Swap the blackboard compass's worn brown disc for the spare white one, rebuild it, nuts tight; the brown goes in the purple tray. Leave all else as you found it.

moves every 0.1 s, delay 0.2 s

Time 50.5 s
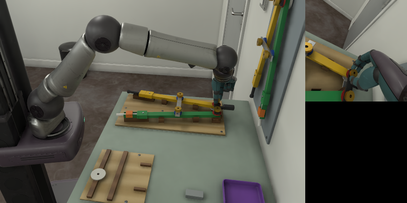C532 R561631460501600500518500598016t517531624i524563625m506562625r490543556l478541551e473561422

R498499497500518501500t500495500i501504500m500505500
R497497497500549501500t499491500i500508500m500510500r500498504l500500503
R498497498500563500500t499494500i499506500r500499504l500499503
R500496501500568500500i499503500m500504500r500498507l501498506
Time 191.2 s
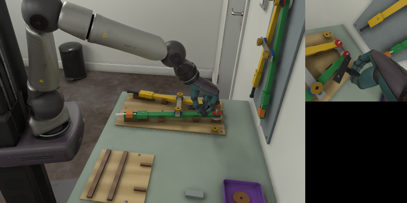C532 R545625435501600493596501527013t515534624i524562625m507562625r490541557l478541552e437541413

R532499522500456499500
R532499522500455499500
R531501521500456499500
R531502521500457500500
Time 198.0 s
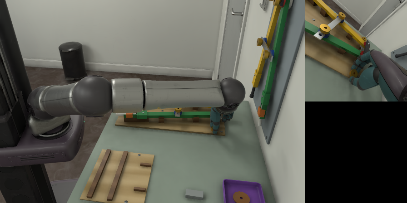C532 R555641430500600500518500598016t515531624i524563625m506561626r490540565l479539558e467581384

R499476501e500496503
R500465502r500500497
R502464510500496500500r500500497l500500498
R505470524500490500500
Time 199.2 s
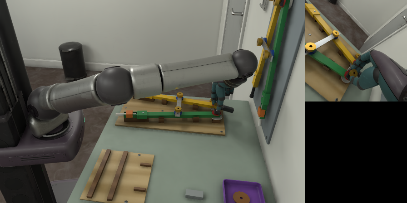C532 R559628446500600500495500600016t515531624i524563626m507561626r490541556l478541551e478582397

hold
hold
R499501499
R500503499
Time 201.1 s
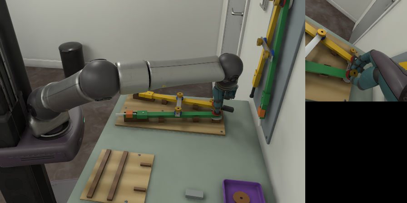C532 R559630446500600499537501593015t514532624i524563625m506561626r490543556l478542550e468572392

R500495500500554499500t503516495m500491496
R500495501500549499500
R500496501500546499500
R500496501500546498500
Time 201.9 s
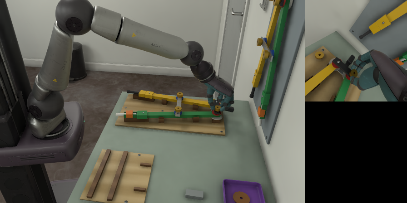C532 R559630446499600500600501495015t515532624i524562625m506561625r490543556l478542550e452544426

R498499503499564499500
R498500503499566499500
R498500503499567500500
R499500503499565500500t502509498i499495499m500496499e546541529
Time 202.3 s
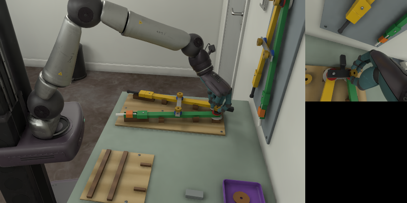C532 R558630446499600501575501434015t515532624i524562625m506561625r490543556l478542550e456545443

R499500502499562501500t499500500i500499500m500499500
R499500502499539501500t500498500i500502500m500502500
R498500502500500500500t500496500i500504500m500504500
R497498502500464500500t501491500i500509500m500510499r500499502l500499501
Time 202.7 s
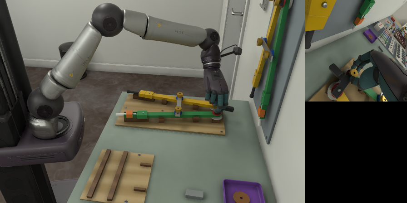C532 R558630447500600501508500400016t514531624i525563626m507562626r490543556l478542550e469557453

R497496501500441500500t501492500i499509499m500510499r500496504l501498505
R498496499500432500500t501495500m500507499r500499505l500499504
R500496497500428500500i499501500m500501500r500499503l501498504e458466459
R501496496500430499500i500498500r500501505l500499504
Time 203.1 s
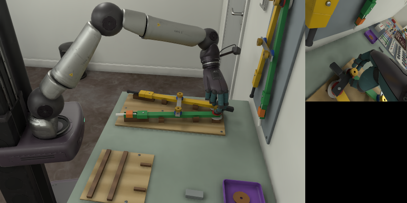C532 R558630448499600500538500408035t515523624i524572625m507572625r490541559l478540553e461550449

R502495495500434499500m500498500l501499504
R501495496501439499500i500499500
R501495497501443499500r500500502
R500496497501447498500l500500501
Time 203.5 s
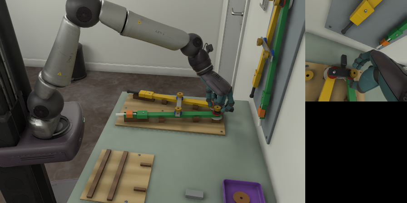C532 R558630447498600500593502464035t515522624i524572625m507572625r490541564l479539558e452543434

R500497496501448498500r500499501e506521428
R500498496501447499500r500499501e513534422
R500500495502443499500
R499502496502438500500
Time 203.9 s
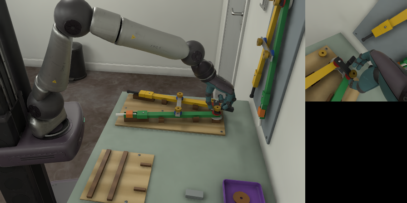C532 R558629447499600499596502527035t515522624i524572625m507571625r490541565l479539559e454549411

R498503498502433500500
R499503499502431500500t500505500i500496500m500496500
R500501501502432500500
R500500501502444500500t500505500i500496500m500496500
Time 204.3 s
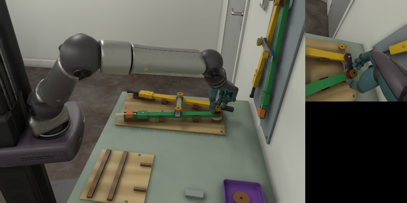C532 R558630446500600498553502585034t515522624i524572625m507571625r490540566l479539559e466569393

R499500500502465501500t500504500i500496500m500495500
Rt500504500i500496500
Rt500504500i500496500m500495500
Rt500504500i500496500m500495500
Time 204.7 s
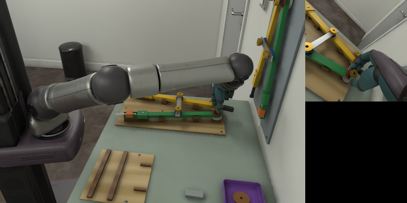C532 R559631447501600500499500600024t515528624i524567625m507566625r490540566l479539559e477581396

Rt500499500i500496500m499500500
R499500500500502500500t500503499i500499500m500499499
R499501499499517500500t501511497i499497499m500496498r500500498l500500498
R498501498499536500500t501514496i499496498m500494498r500500497l501500497
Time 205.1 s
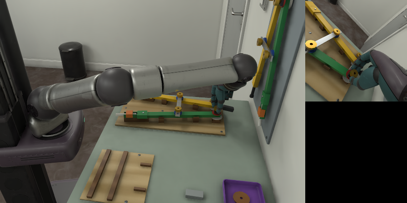C532 R559630446500600500495499600018t515530625i524563626m506563626r490540566l479539559e478582397

R498500498500552500500e456458483
R498498498500561500500i499494498m499494498r500500497l501501497
R499496498500563499500t502513496i499492498m500492497r500500497
R500495499500562499500t503514496l501501498
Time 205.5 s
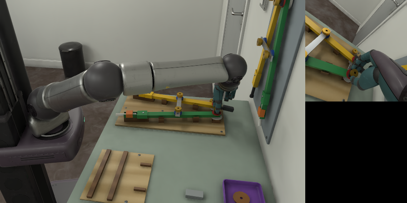C532 R558631446499600499528501596016t514532624i524564625m506563625r490540563l479539557e470574393

R500495500500556499500t503515496i498491498m500491497r500500497l500500498
R500495501500551499500t503515495l500500498
R500495501500546498500t502516495m499492497r500501497l500500498
R500495501500544498500
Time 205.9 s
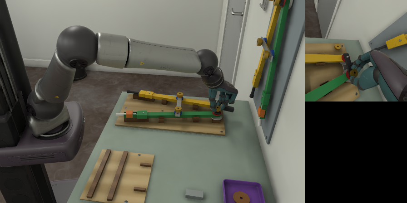C532 R558631446498600500588502547016t515532624i524563625m507562625r490540560l479540554e455550408

R500496500500545499500e494483560
R500496500500546499500r499501499l500501499e499491556
R499498501499551499500e504498553
R498498502499556499500
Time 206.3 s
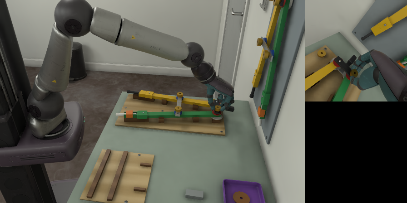C532 R559630446499600501600501496016t515532624i523563626m506562625r490541558l479540552e452543429

R498500503499562500500r500501499l500501499
R498500503499565500500
R498501503499567500500
R498501502499567500500t502513496i499493497m500494497r500501499
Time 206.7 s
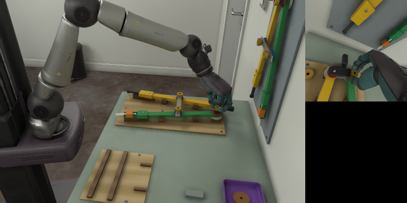C532 R558630447500600501576501435015t515532624i523563626m506562625r490542557l478541551e457546445

R498501501499564501500t501505499i500497499m500498499r500501500
R499501500500557501500t500499500i500501500m500501500r500499500
R498501501500523501500t500497500i500503500m500503500
R497500501500484501500t500495500i499505500m500504500r500499500e490489493
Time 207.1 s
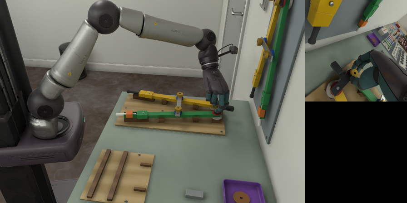C532 R558630447501600500518500402016t515532624i524563625m506562625r490543556l478542551e467555454

R496498501500451501500t501491500i500508500m500508500r500500503l501498502
R497497500500436501500t500493500i500507500m500508500r500499504l501498505
R499497498500429500500i500503500m500504500r500499507l500499504
R501497497500428500500t500499500l500499503
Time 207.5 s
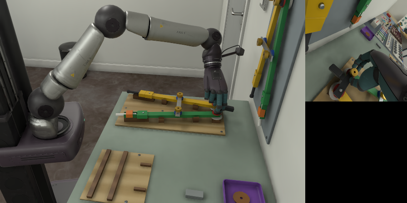C532 R558631447500600500517500402027t515526624i523569626m506568625r490541557l478541551e467555454

R501496496500431500500i500499500r500500504l500500503
R502495497500436499500i500499500r500500502e480488449
R501496497501441499500r500500502l500500503
R500497497501445499500r500500502
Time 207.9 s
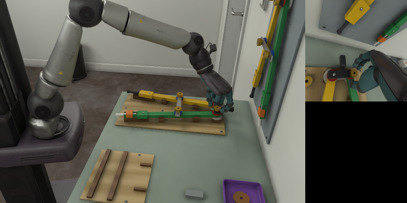C532 R558630447499600500584501446035t515522624i523572626m506572625r490540564l478539556e454544441

R500497497501447499500
R499498497501448499500l501500501
R499499496502445499500e516538422
R499502496502441499500e524552422
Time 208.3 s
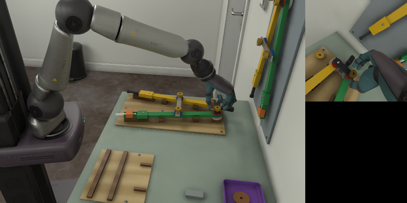C532 R558629446498600499599502510034t515522624i523572625m506572625r490540566l478539559e452545422

R499503497502435499500
R498504498502431499500t500503500i500496500m500496500
R499502500502431500500t500505500i500495500m500495500
R500501501502435500500i500495500m500495500
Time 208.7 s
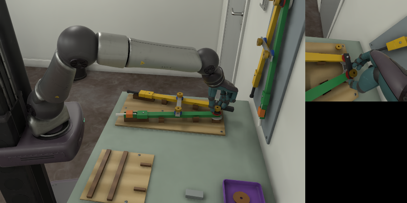C532 R558630446499600498571502570034t515522624i523572625m506572625r490540566l479539560e460559398

R500500501502452501500t500504500i500495500m500495500
R499500500502473501500t500504500i500495500m500495500
Rt500504500i500495500m500495500
Rt500504500i500494500m500495500
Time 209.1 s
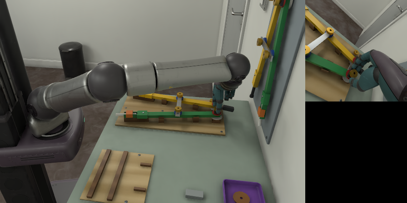C532 R559631446501600499504501600024t515527624i523566626m506566625r490540566l479539560e476579396

Rt500499500i500499500m500497500
Rt501505498i500496498m500497498r500500499l500500499
Rt501513496i499494497m500495497r500500497l500500497
R499500499500507500500t502518494i499491497m500493496
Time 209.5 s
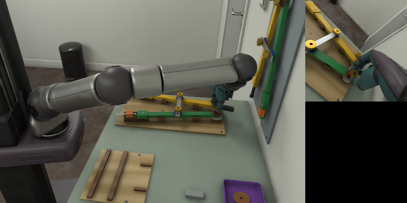C532 R559631446500600500495500600019t515529625i524563626m506562626r490540566l479539560e478581397

R498500499500524500500t502517495r500500497l501500497
R498500498499543500500r500500497l501501498
R498499498499556500500r500500497l501501498
R498498498500562500500i498491497r500500497l500500498e452445506
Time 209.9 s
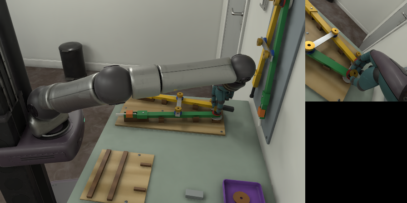C532 R559631446500600500504500600015t514531624i524562625m506561625r490540563l479539557e476579396

R499496498500563499500
R499495499500560499500r500500497l500500498
R500495500500555499500
R500495500500550498500
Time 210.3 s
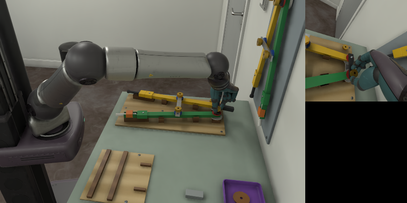C532 R558631446499600499573502569015t514532624i524562625m506562625r490540560l479540554e458557400

R500495500500546498500t503515495r499501498l500501498
R500495500500544499500
R500496500500545499500
R500497501499548499500t504515495r500502499l500501500e501493556
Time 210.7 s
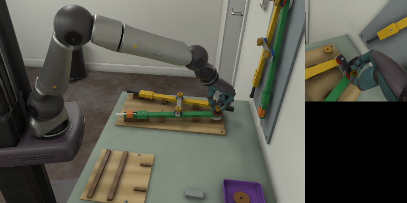C532 R559631446499600500597501523015t514531624i524562625m506562625r490540558l479540552e453547416

R498498501499553499500
R498499502499558499500
R497501503499563499500
R497501503499566500500
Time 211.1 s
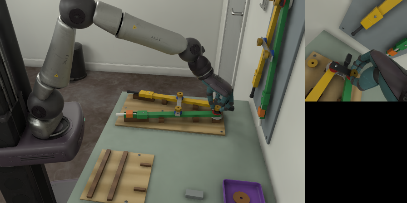C532 R558630446499600501595501468015t515531624i524562625m506561625r490542556l478542551e452543436

R498501502499567500500
R499502502499566501500t502509497i499494498m500496498
R499502501499563501500t500502500i500499500m500499500e549547521
R499501501500545501500t500498500i500502500m500502500
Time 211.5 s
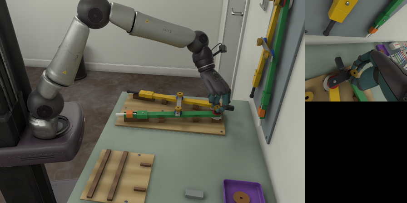C532 R558630447501600501547500412015t516531624i524562625m506561625r490543556l478542551e460550451

R498500501500507501500t500496500i500504500m500503500
R497499501501470501500t501492500i500508500m500507500r500499501l500499501
R496498501501444501500t500493500i499508499m500508499r500497503l500500503
R497497499500433501500i499505500r500498506l501498505
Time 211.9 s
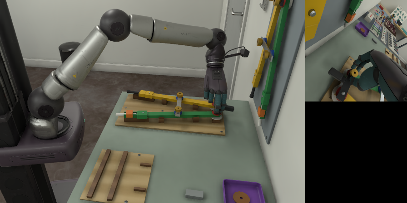C532 R559631447501600499501499400022t515528624i524566626m506565625r490543556l478542551e469558456

R499497497500428500500i499501500m500502500r500499504l500499503
R501496496500429500500r500500503l501498504
R501496496500433499500i500499500r500500502
R501496497500438499500r500500502l501499503e484492446
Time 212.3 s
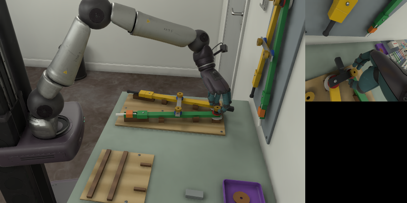C532 R558630447499600500570501429034t515523624i523572625m506572625r490540561l478540556e455545445

R501497497500443499500r500500502l500500502
R500497497501447499500r500500502
R500498497501448499500r500500502l500500501
R499499496501447499500r500500502
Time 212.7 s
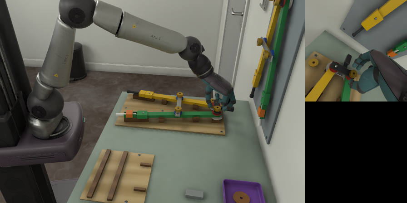C532 R559629447499600499599501485034t515522624i524571625m506571625r490540564l479539559e451543431

R499501496502443500500
R498502496502439500500
R498503498503433500500e538568438
R499503499503431500500t500504500i500495500m500495500
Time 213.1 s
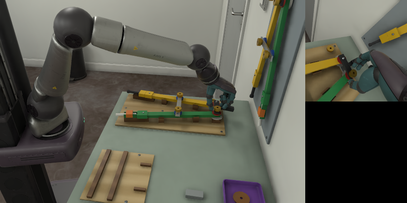C532 R558630446499600498589502546034t515522624i524571625m506571625r490540566l479539560e455551409

R500501500502432500500
R500500500502440500500i500495500m500495500
R499499500502460500500t500503501i500495500m500495500
Ri500495500m500495500
